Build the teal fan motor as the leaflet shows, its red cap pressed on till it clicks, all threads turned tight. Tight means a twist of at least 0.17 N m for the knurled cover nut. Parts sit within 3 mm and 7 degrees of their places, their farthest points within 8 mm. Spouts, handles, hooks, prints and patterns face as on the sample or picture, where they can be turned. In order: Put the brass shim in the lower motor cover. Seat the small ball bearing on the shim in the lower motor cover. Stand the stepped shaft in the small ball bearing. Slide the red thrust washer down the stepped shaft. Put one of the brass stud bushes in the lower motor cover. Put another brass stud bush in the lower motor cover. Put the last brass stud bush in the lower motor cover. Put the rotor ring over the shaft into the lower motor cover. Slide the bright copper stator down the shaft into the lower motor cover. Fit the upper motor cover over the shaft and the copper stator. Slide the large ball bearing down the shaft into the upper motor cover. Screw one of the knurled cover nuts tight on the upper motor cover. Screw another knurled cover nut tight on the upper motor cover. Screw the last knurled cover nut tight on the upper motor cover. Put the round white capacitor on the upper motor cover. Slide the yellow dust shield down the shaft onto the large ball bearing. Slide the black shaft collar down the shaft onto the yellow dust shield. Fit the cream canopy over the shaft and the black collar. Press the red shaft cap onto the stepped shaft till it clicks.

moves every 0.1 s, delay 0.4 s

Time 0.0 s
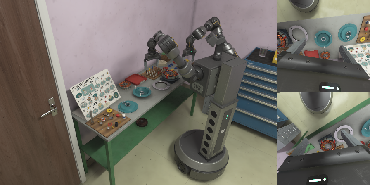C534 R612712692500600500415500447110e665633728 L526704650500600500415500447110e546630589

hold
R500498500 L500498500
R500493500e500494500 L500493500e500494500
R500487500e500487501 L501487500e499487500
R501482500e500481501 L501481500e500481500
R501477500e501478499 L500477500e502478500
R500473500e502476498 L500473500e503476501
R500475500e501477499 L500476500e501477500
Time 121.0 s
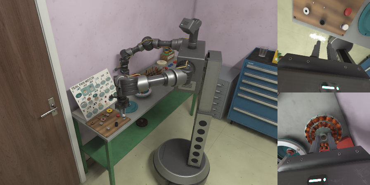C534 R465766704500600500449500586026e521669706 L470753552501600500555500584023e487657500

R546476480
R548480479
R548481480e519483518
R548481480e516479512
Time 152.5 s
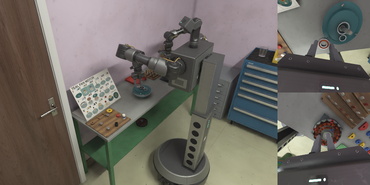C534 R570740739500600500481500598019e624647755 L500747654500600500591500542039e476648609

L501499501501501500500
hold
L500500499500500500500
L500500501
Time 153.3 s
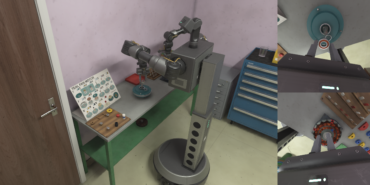C534 R570740739500600500481500598019e624647755 L509745663500600500596500527039e482647617

L497501509
hold
hold
hold
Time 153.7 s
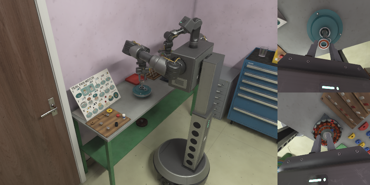C534 R570740739500600500481500598019e624647755 L507746668500600500596500527039e483648619

hold
L500504500
L501509501
L501511500
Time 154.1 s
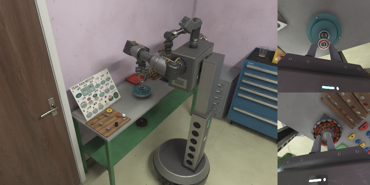C534 R571740739500600500481500598019e624647755 L506746670500600500596500527039e485649620

L500512499
L500516499
L500520500
L499524500e502515504
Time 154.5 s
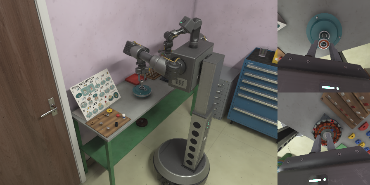C534 R570740739500600500481500598019e624647755 L506748670500600500596500527039e485650621

L499526500e503516504
L499523500e502514504
L499517500e501511503
L499508500e501506501
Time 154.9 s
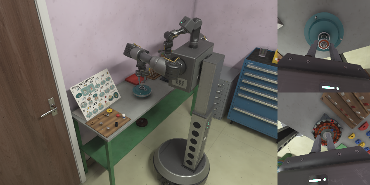C534 R571740739500600500481500598019e624647755 L506755670500600500596500527039e485655622

L499506499
hold
hold
L500502499499500500511
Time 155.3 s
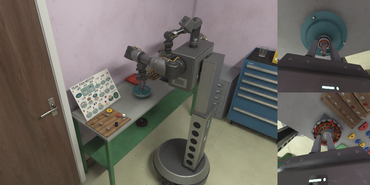C534 R570740739500600500481500598019e624647755 L507763671500600500596500527040e486661623

L501501499
L501500499500500500500
hold
L499497500
L499495500500500500471
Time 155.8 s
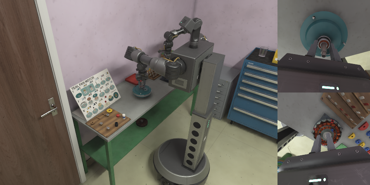C534 R571740739500600500481500598019e624648755 L507764670500600500596500527039e486661623

L499496500
L500498500
hold
hold
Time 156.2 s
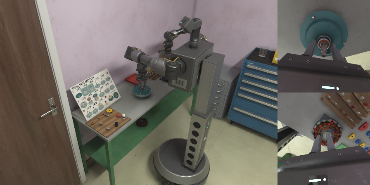C534 R570740739500600500481500598019e624648755 L507764670500600500596500527050e486661623

hold
hold
hold
L500501500
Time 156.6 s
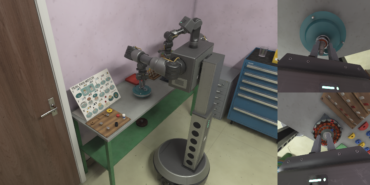C534 R571740739500600500481500598019e624648755 L507762671501600500596499527028e486660623

L500504500
L500508500
L500513500
L500517500
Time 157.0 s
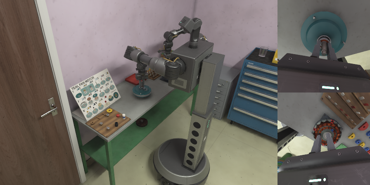C534 R570740739500600500481500598019e624648755 L506763670500600500596500527021e486660623

L500517499
L500515499
L500512499
hold
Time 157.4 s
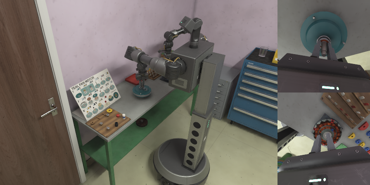C534 R571740739500600500481500598019e624647755 L506764670500600500596500527021e486661623

hold
L500504499
L500495499
L500477500
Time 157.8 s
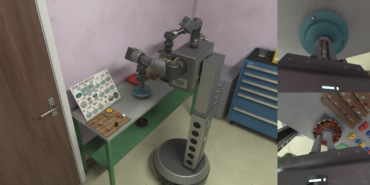C534 R571740739500600500481500598019e624648755 L506766670500600500596500527021e486663623

L500459499
L497454495
L493460490500499500520
L486475484500494500500
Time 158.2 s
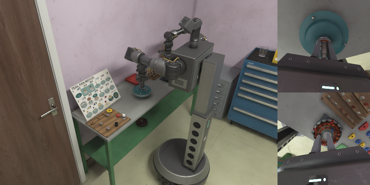C534 R570740739500600500481500598019e624648755 L506765670500600500596500527021e486663623

L480490478500488500500
L474503469499484499500e478499471
L469510462499483500500
L467513459500483500500
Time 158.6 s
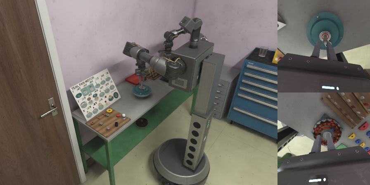C534 R571740739500600500481500598019e624648755 L505748668500600500596500528021e483650619

L467514459500483500500
L467514460500482500500
L467514460500482500500
R500500500 L467513460500483500500
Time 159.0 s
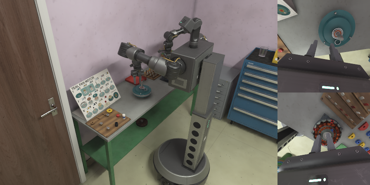C534 R570740739500600500481500598019e624647755 L493748654500600500587500550041e471650602

L468513460500483500500e488505461
L467514459500483500500e491506462
L467513460500483500500
L468513460500483500500
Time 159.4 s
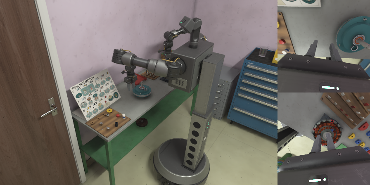C534 R570740739500600500481500598019e624647755 L480753639500600500573500569041e465654588

L467512460500483501500
L467514460499483501500
L467514460499482500500
L467513460500482500500
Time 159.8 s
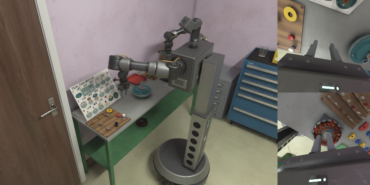C534 R570740739500600500481500598019e624648755 L464760619500600500550500587041e459658565

L468513460500483500500e503506471
L470512463500484500500
L472510467500486501500
L479508475500489501500
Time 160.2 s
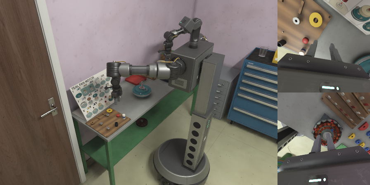C534 R570740739500600500481500598019e624648755 L452765604500600499529500596041e459661554

L487505483500493501500
L494502493500497500500
L498500498500499500500
hold
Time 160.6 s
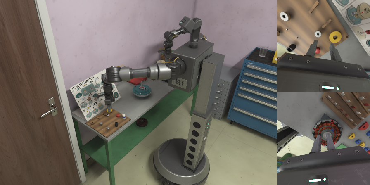C534 R570740739500600500481500598019e624647755 L439770588500600500505500600041e460664543

L500500500
L500501500
L500508500
L500514500
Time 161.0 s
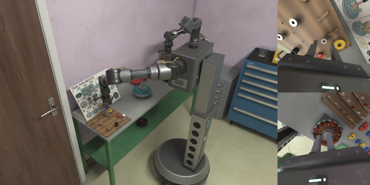C534 R570740739500600500481500598019e624647755 L435772583500600500499500600041e460666541

L501517500
L500516500
L500510500
L500503500
hold
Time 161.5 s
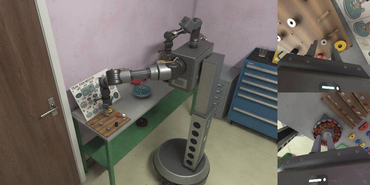C534 R570740739500600500481500598019e624647755 L435776583500600500499500600041e460669542

L501500500500500500476
hold
L500500500
hold
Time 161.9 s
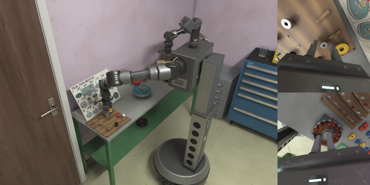C534 R570740739500600500481500598019e624647755 L435779583500600500499500600041e460670543

hold
hold
hold
L500500500500500500492
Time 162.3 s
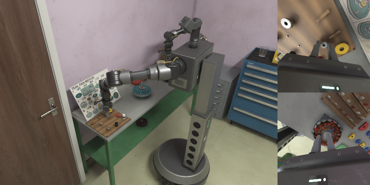C534 R570740739500600500481500598019e624647755 L435779583500600500499500600023e460670543

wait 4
L500492500
L501483501
L505473505500499500500
L511467510500496500500e499478497
L516471517500490500500
L522480523500485500500
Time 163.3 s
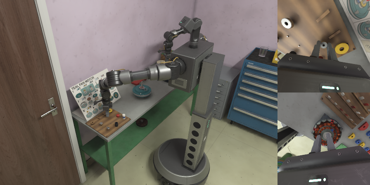C534 R570740739500600500481500598019e624647755 L435778583500600500499500600023e460670542

L526487527499483500500
L529491530499482500500
L530492532500482499500
L531492532501482500500
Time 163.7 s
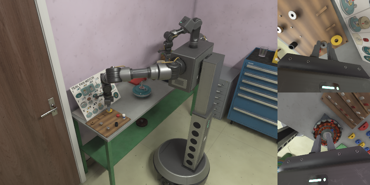C534 R570740739500600500481500598019e624647755 L439766587500600500492500600023e460662541

L531492532500482500500e498498527
L531492532500482500500e499497530
L530491532500481500500e501498531
L530491531500481499500e502498531
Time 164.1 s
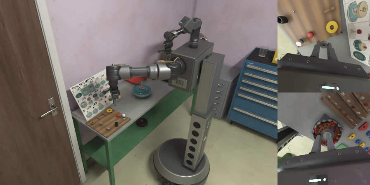C534 R570740739500600500481500598019e624647755 L451762600500600500466500594023e459662548

L531492531500482499500
L530492531500482500500
L530492531500482500500
L531491532500482500500e508490538
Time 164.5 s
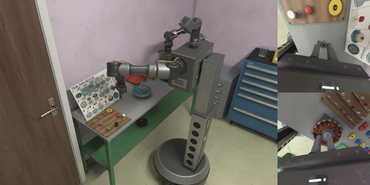C534 R570740739500600500481500598019e624647755 L464758614499600500442500581023e459661560

L531492532500482500500e511486541
L530491532500481500500
L530491532500481500500
L531492531500482500500e517490539
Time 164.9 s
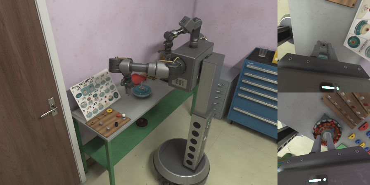C534 R570740739500600500481500598019e624647755 L477754627500600500422500563023e461661575

L531492531501482500500e520487539
L530491532501482500500e520490535
L530492532500482499500e523488535
L530491531500482500500e525490535
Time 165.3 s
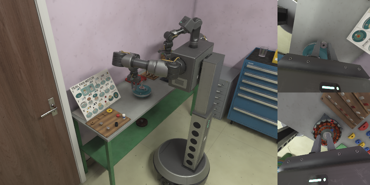C534 R570740739500600500481500598019e624647755 L490751641500600499408500539023e466658592

L530491531500481500500e524497532
L530494530501481500500e525501530
L527498527501482500500
L524502525500483500500
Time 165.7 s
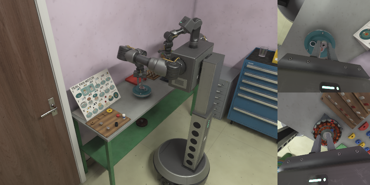C534 R570740739500600500481500598019e624648755 L503748655500600500401500514023e475652608

L520508521500485500500
L517515517500488500500
L513526513501493500500
L510535510
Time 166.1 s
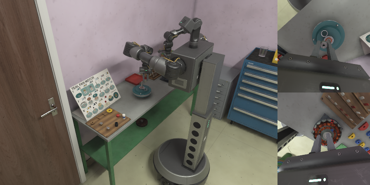C534 R570740739500600500481500598019e624648755 L516745668500600500401500486023e485652621

L506531506
L502520502
L501509500
L500502500
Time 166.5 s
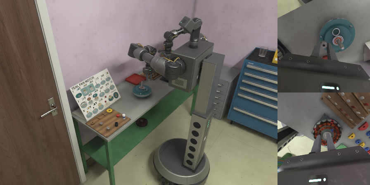C534 R570740739500600500481500598019e624648755 L524752676500600499405500468023e493659629

hold
hold
L500506499
L500512499
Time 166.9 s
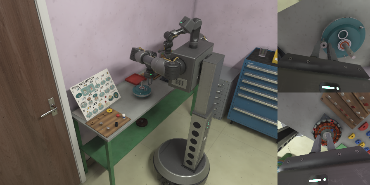C534 R570740739500600500481500598019e624648755 L525762678500600500405500468023e495666631

L500514499e503506502
L500513499
hold
L500503500
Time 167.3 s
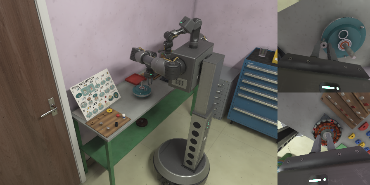C534 R570740739500600500481500598019e624648755 L525762678500600500405500468023e496667631

hold
hold
L499501499499522500500
L499501499499543500500
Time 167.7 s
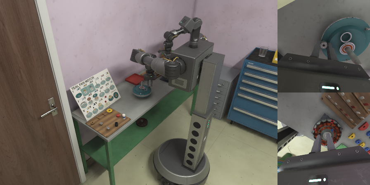C534 R570740739500600500481500598019e624647755 L525767678500600500405500468023e496670632

L499501499500552501500
L499501499500553501500
L499501499500554500500
L499501499500553500500e501497501
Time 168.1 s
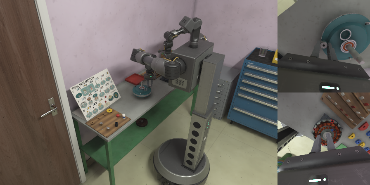C534 R570740739500600500481500598019e624647755 L525767678501600500401501489023e497669632

Re500502500 L499501500500553500500e501500501
L499501500500553500500e500502501
L499501500500553501500e502500502
L499501500500553501500e501501501
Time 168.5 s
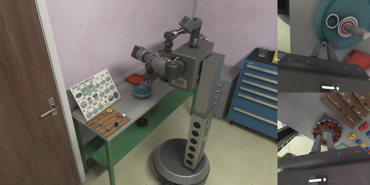C534 R571740739500600500481500598019e624647755 L525767678500600500421500562023e498664634

Re500497500 L499501500500553500500e499500500
L499501500500553500500e500500501
L499501500500553500500e500502500
L499501500500552500500
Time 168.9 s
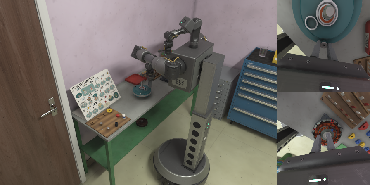C534 R571740739500600500481500598019e624648755 L525767678500600500488500599023e499664634

L499501500500553500500e500500501
L499501500500553500500e499503500
L499501500500552500500e499503500
L499501500500552500500e500502501
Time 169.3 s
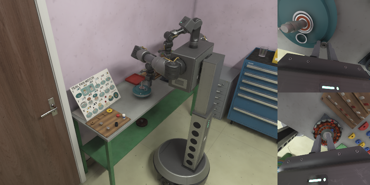C534 R570740739500600500481500598019e624647755 L525767678500600500569500572023e499663634

L499501500500553500500e500502499
L499501500500553500500e501499500
L499501500500553500500e500501500
L499501500500553500500e500501501
